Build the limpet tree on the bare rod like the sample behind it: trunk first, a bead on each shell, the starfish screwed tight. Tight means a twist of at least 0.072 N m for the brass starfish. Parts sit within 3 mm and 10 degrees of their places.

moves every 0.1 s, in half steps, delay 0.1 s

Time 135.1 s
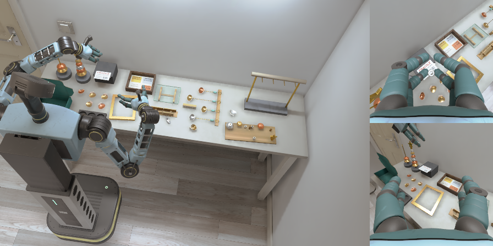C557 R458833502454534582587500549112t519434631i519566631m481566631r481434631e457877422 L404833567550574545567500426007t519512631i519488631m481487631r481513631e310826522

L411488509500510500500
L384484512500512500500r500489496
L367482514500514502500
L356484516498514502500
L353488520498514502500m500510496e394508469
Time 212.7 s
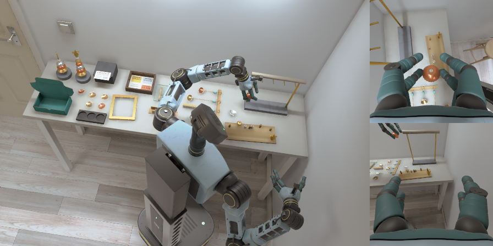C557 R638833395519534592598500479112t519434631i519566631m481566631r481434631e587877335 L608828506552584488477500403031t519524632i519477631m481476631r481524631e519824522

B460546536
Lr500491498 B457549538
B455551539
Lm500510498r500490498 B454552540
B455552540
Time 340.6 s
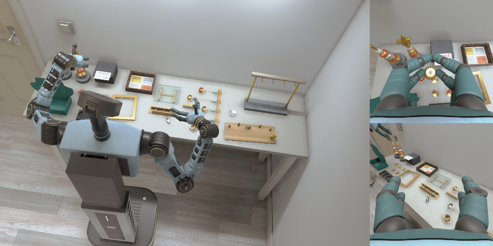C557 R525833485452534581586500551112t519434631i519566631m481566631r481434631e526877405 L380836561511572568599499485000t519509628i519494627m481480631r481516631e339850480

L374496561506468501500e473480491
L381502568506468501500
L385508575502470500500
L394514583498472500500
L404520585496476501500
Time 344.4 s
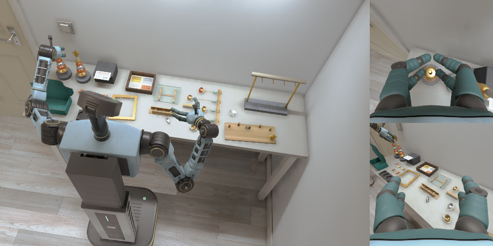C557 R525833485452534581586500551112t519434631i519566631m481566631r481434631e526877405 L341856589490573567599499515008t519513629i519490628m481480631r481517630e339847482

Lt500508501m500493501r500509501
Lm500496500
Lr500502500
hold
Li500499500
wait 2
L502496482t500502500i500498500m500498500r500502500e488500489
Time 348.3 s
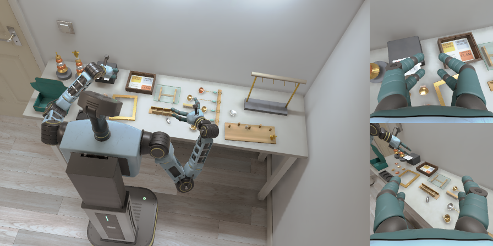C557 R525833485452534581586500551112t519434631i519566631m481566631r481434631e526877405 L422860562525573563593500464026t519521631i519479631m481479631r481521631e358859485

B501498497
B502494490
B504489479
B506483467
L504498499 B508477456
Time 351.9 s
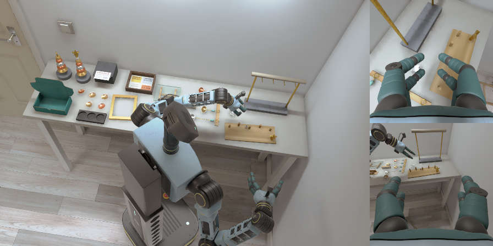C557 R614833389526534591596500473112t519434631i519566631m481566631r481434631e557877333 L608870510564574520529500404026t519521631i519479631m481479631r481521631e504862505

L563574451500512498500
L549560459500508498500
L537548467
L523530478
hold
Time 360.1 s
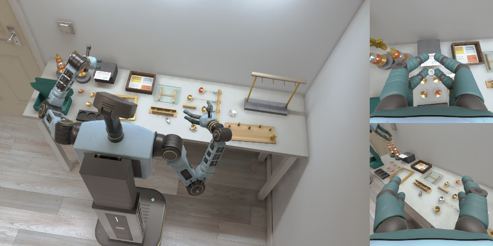C557 R541833482454534582587500549112t519434631i519566631m481566631r481434631e539877402 L402839557515574566598500479008t519512631i519488631m481487631r481513632e355851482

Lm500511495
hold
Lr500489495
hold
hold
L483496503500498500500r500489496
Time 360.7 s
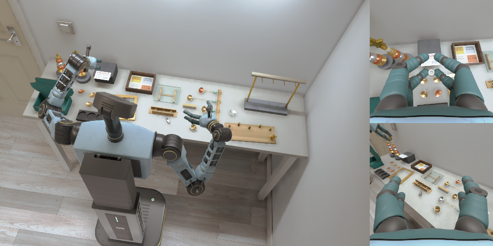C557 R541833482454534582587500549112t519434631i519566631m481566631r481434631e539877402 L402839557515574566598500479008t519512631i519488631m481487631r481513631e355851482

L466494508500496500500
L435488518500492500500m500511496
L409484525500488500500r500488496
L388480531498484500500m500512496
L375478536498482502500
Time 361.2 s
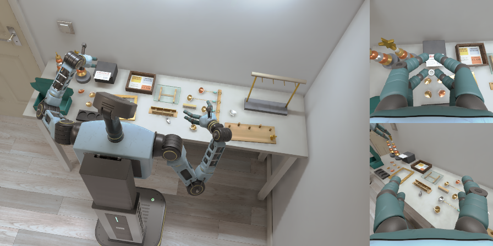C557 R541833482454534582587500549112t519434631i519566631m481566631r481434631e539877402 L392837560512574566599499483008t519512631i519488631m481487631r481513631e351849480

L369478542498480502500m500512495
L369480545498480502500
L371486554496476501500r500488495
L375492563496474501500
L384500573500472502500m500512495r500487495
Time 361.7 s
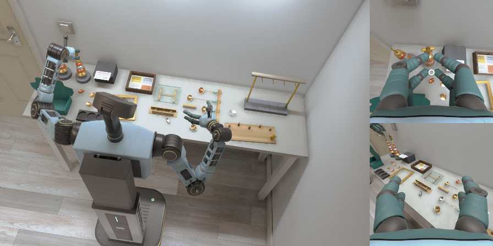C557 R541833482454534582587500549112t519434631i519566631m481566631r481434631e539877402 L369834568504576565600499494008t519512631i519488631m481488631r481513631e348844480

L395508577504472503500
L411516570508474502500
L425522559508480502500
L440526543507486504500
L451528533
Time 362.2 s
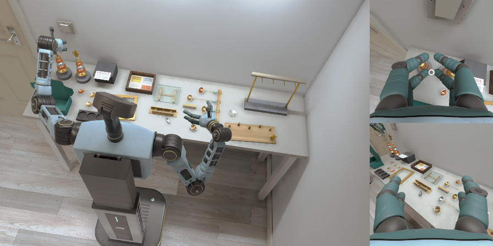C557 R541833482454534582587500548112t519434631i519566631m481566631r481434631e539877402 L349836582493575565599499511008t519512631i519488631m481488631r481513631e350839484

L460528525
L466526520r500486494
L477518512502498500500
hold
Lm500513494
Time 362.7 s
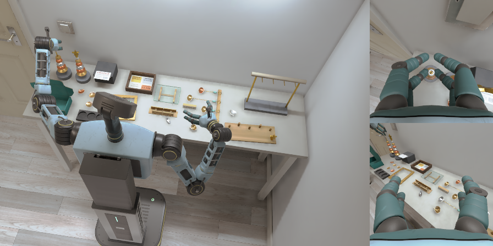C557 R541833482454534582587500549112t519434631i519566631m481566631r481434631e539877402 L340841588490574567599500515008t519512631i519488631m481488631r481513631e351838485

hold
hold
hold
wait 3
L503498496e496496499
Lr500485493e496496499
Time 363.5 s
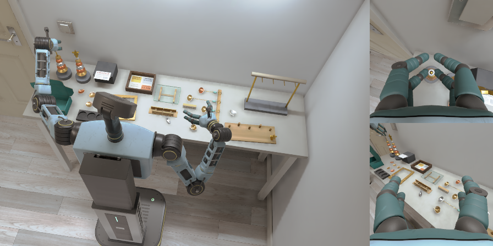C557 R541833482454534582587500549112t519434631i519566631m481566631r481434631e539877402 L340842588490574567599500515008t519512631i519488631m481488631r481513631e351839485

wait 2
L500498498
hold
Lm500514494
Lr500486494
L500504498
L500510498
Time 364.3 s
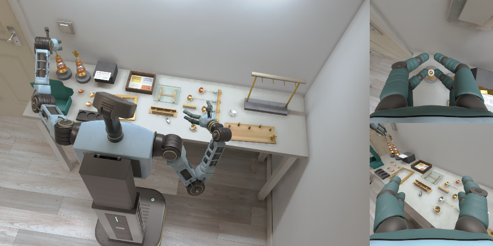C557 R541833482454534582587500549112t519434631i519566631m481566631r481434631e539877402 L340842588490574567599500515008t519512631i519488631m481487631r481512631e350838485

L500514498m500515494
L500516498
L498518498
L498524498
L500532498
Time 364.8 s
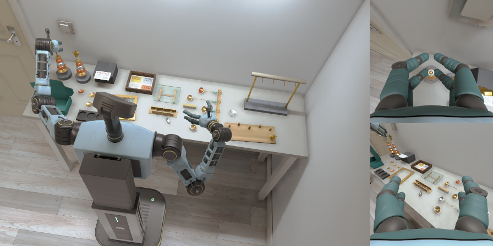C557 R541833482454534582587500549112t519434631i519566631m481566631r481434631e539877402 L340845589490574567599500515008t519512631i519488631m481487631r481512631e350840484

L500536498
L500532498
L500526498t500506500i500494500m500510495r500492495
L500516498t500509500i500490500m500504495r500497496
Lt500508500m500503495r500499496
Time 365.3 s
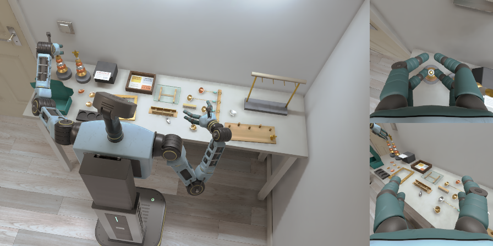C557 R541833482454534582587500549112t519434631i519566631m481566631r481434631e539877402 L340851589490574567599500515010t519513631i519487631m481487631r481512631e350842483

Lm500501496r500499497
Li500498500m500500498r500500498
Lm500498500r500502500
Lm500497501r500503501
Lm500496502r500504502
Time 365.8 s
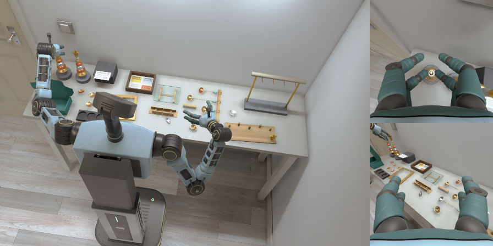C557 R541833482454534582587500549112t519434631i519566631m481566631r481434631e539877402 L340852589490574567599500515027t519521631i519479631m481486628r481515628e350843482

Lm500494503r500505503
Lr500505502
Lm500496502
hold
hold
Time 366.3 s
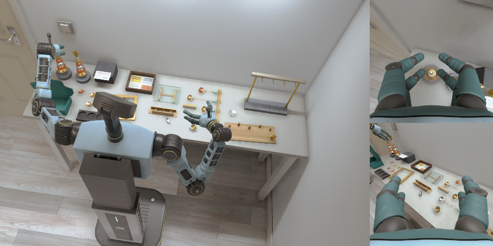C557 R541833482454534582587500549112t519434631i519566631m481566631r481434631e539877402 L340852589490574567599500515027t519521631i519479631m481479631r481521631e350843482

L503494482
L507490465
L510488439
L518486420500502500500t500499500i500501500m500502500r500499500
L538488412496508501500m500501500e459516441
L563492410492514500500e465512448
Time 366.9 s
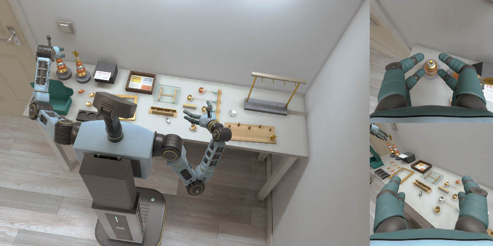C557 R541833482454534582587500549112t519434631i519566631m481566631r481434631e539877402 L341850582490573567599500515026t519521631i519479631m481479631r481521631e346846477

L590498416487522502500i500501500
L608502417485526501500
L618504419483530503500
L622504420483532503500
L623506422481532502500
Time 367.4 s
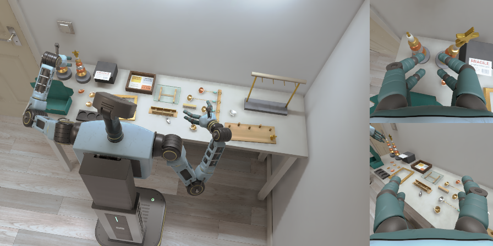C557 R541833482454534582587500549112t519434631i519566631m481566631r481434631e539877402 L358850565497577563600502503024t519520631i519480631m481480631r481520631e341848469

L625510427481534502500
L627514433479534504500
L632518442478536506500
L636522449476538508500e535494548
L637526458474540509500e532476555
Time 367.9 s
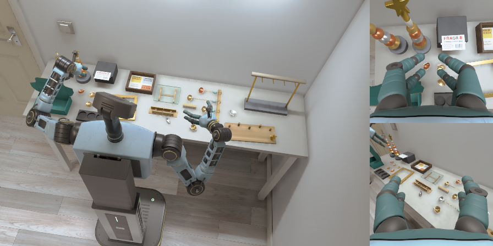C557 R541833482454534582587500548112t519434631i519566631m481566631r481434631e539877402 L385853551508585551597504478024t519520631i519480631m481480631r481520631e346851473

L636528460473538511500e529460559
L636532462473538511500e539464561
L635536457473534511500e547462562
L631540457473530511500e553462561
L623540455473526511500e555458560
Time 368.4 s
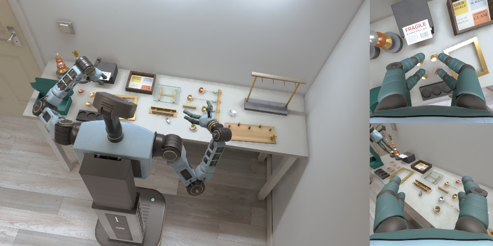C557 R541833482454534582587500548112t519434631i519566631m481566631r481434631e539877402 L411859543511594533589506454024t519520631i519480631m481480631r481520631e353844485

L611538455475520511500e557460554
L589532463480516508500e550462545
L565524470484510507500
L538514481
hold
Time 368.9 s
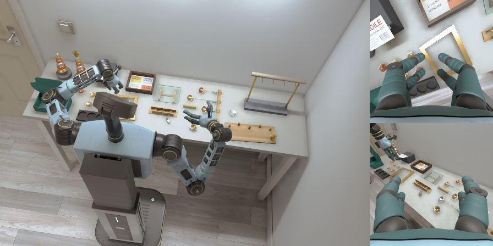C557 R541833482454534582587500548112t519434631i519566631m481566631r481434631e539877402 L429866536508598519583505444024t519520631i519480631m481480631r481520631e361838492

hold
hold
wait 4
L496500499
hold
hold
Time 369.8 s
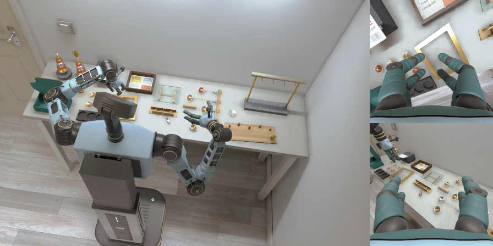C557 R541833482454534582587500549112t519434631i519566631m481566631r481434631e539877402 L431867535507598517582504443024t519520631i519480631m481480631r481520631e363838493

hold
hold
B501498498
B503492490
B507483480
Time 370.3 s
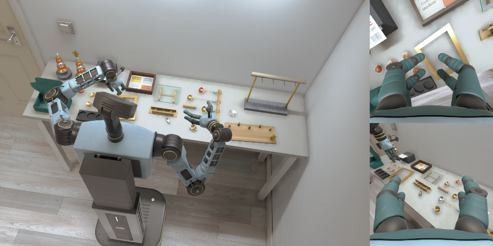C557 R541833481455534583588500548112t519434631i519566631m481566631r481434631e539877402 L432867535507598517582504443024t519520631i519480631m481480631r481520631e363838493

B510473469
B514464459
B516457450
L505498497 B518450442
B519444436
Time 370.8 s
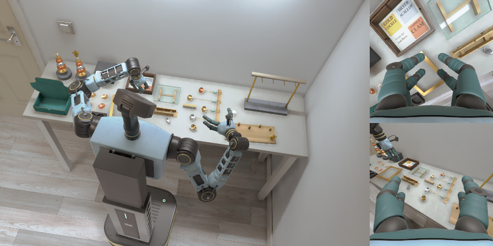C557 R569833471467534588594500535112t519434631i519566631m481566631r481434631e554877394 L469867541510598516573504432024t519520631i519480631m481480631r481520631e391838507

B521440430
B522437426
B522435424
B522434424
B522434424
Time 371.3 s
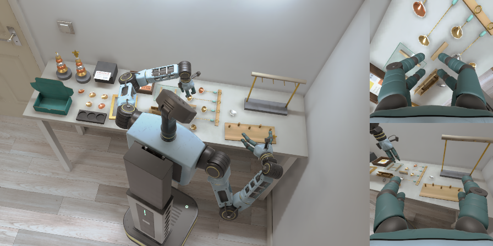C557 R621833438494534594600500506112t519434631i519566631m481566631r481434631e585877366 L545867534514598512550504413024t519520631i519480631m481480631r481520631e465838525

B522436427
B521440431
B519446436
B517452443
B515459452
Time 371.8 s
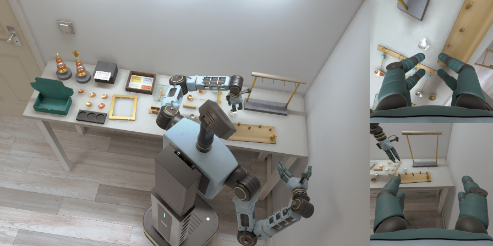C557 R653833402516534593599500483112t519434631i519566631m481566631r481434631e600877344 L601867512516598509528504404024t519520631i519480631m481480631r481520631e516838523

B513466461
B510475470
B506484481
B503493492
hold
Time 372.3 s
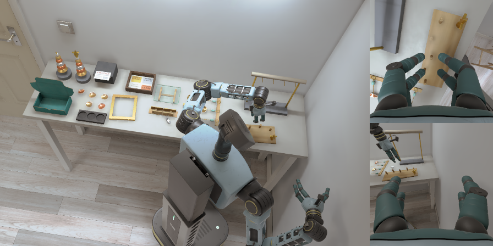C557 R665833382526534590596500472112t519434631i519566631m481566631r481434631e607877327 L627867497517598507517504402024t519520631i519480631m481480631r481520631e547838517

hold
hold
hold
hold
hold
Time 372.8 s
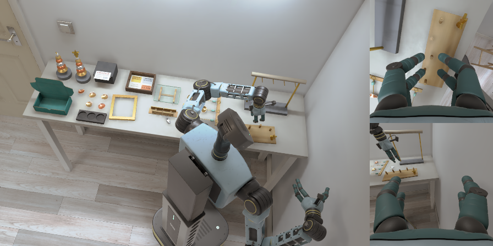C557 R665833382526534590596500472112t519434631i519566631m481566631r481434631e607877327 L626867498517598507517504402024t519520631i519480631m481480631r481520631e548838517

hold
hold
L510502492500504502500
L526508483499508506500
L551516467495518513500
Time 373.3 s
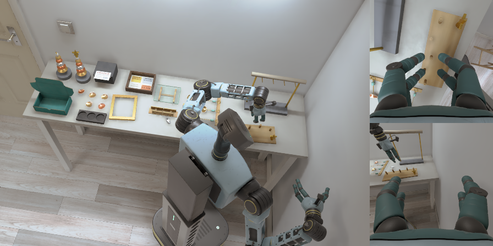C557 R665833382526534590596500472112t519434631i519566631m481566631r481434631e607877327 L627867497517598507516504401024t519520631i519480631m481480631r481520631e549838517

L574526454495524517500
L591534441494530521500
L600540436494532521500
L592546439497526518500
L580550446498520512500
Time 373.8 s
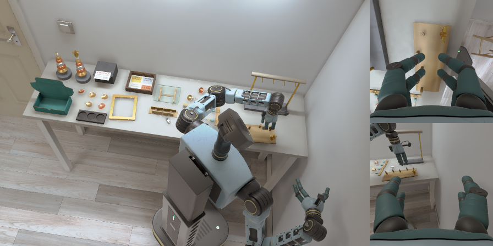C557 R665833382527534590596500472112t519434631i519566631m481566631r481434631e607877327 L642873488504600501499501400024t519520631i519480631m481480631r481520631e566837508

L561548459
L545542470
L526528481
hold
hold
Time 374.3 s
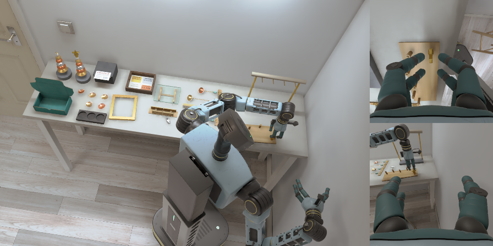C557 R665833382526534590596500472112t519434631i519566631m481566631r481434631e607877327 L653881481500600500493500400024t519520631i519480631m481480631r481520631e579837496

hold
hold
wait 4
L499510504
L499522504500498500500
L499530506
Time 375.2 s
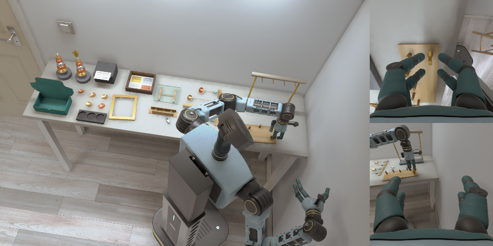C557 R665833382526534590596500472112t519434631i519566631m481566631r481434631e607877327 L653882481500600500493500400024t519520631i519480631m481480631r481520631e579837495

L499532504500498500500
L500530502
L498526502
L498518500
hold
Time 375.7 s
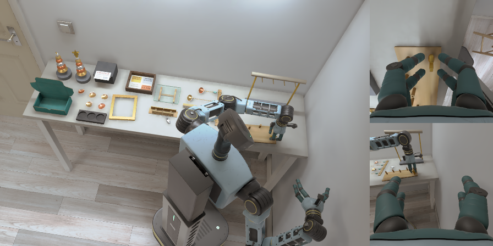C557 R665833382526534590596500472112t519434631i519566631m481566631r481434631e607877327 L654889481500600500494500400024t519520631i519480631m481480631r481520631e578839494

hold
Lt500494500i500505500m500505500r500496500
hold
Lt500494500i500505500m500505500r500496500
Lt500494500i500505500m500506500r500496500
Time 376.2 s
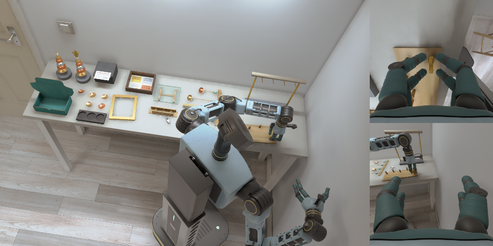C557 R665833382526534590596500472112t519434631i519566631m481566631r481434631e607877327 L654889481500600500494500400014t519515631i519484631m481484631r481517631e578840494

Lt500494500i500505500m500505500r500496500
Lt500494500i500505500m500505500r500496500
Lt500494500i500505500m500506500r500496500
Lt500499500i500501500m500505500r500496501
Li500500499m500506499r500496500
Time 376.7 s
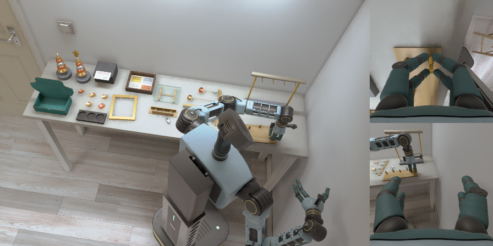C557 R665833382526534590596500472112t519434631i519566631m481566631r481434631e607877327 L654889481500600500494500400005t519509632i519488632m481490632r481512631e578840494

Lt500494497i500508497m500505497r500496498
Lt500489495i500515494m500512494r500489494
Lt500485493i500521490m500518490r500482490
Li500521489m500518490r500481490
Li500521490r500482492
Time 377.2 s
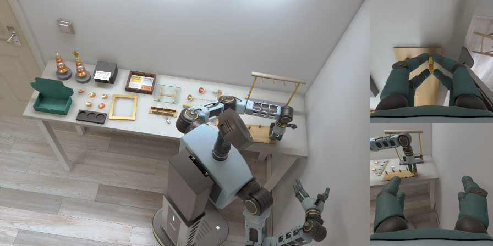C557 R665833382526534590596500472112t519434631i519566631m481566631r481434631e607877327 L654889481500600500494500400002t519507631i519489631m481492631r481511630e578840494

Lr500483492
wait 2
L496490501
L496480501
L496468501
L498460500
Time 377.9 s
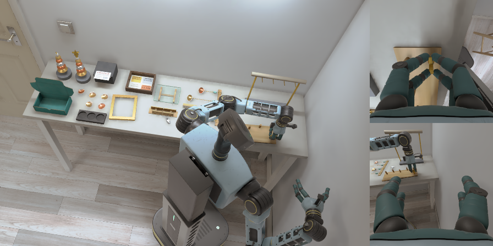C557 R665833382526534590596500472112t519434631i519566631m481566631r481434631e607877327 L654888481500600500494500400002t519507631i519489631m481493630r481511630e578839495

L498452500500504500500e507470505
L496442501500508500500e507468507
L486426509500516500500
L469412520500522500500
L445408542500526500500e463460554
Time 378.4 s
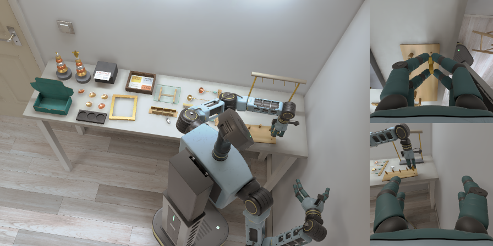C557 R665833382526534590596500472112t519434631i519566631m481566631r481434631e607877327 L653879481500600500490500400002t519507631i519489631m481493630r481511630e579835496

L421414560500528500500e438448575
L404422575500528502500e418438586
L394428581500526502500e404432585
L390430584500526502500e399430576
L388430584500526502500e393440565
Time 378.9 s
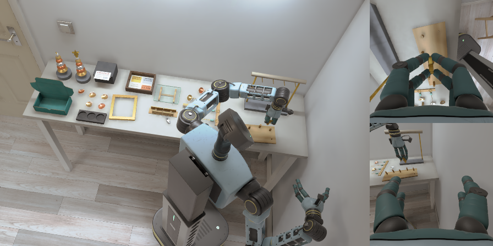C557 R665833382526534590596500472112t519434631i519566631m481566631r481434631e607877327 L640862492501600501472501404002t519507631i519489631m481493630r481511630e567825510

L388430584500526502500e394442552
L388430582500526502500e394452542
L388432584500526502500e389452533
L388432584498526502500m500517492r500482491e395458524
L388432584498526502500e399466517
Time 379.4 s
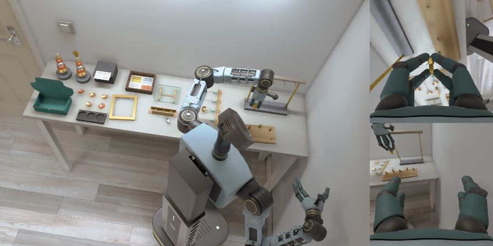C557 R665833382526534590596500472112t519434631i519566631m481566631r481434631e607877327 L617848510501600501454501411002t519507631i519489631m481493630r481511630e542812522

L390430582500526502500e400466509
L390430582500526502500e410466503
L390430582500526502500
L393434579500526502500
L400438574500524502500e432482493
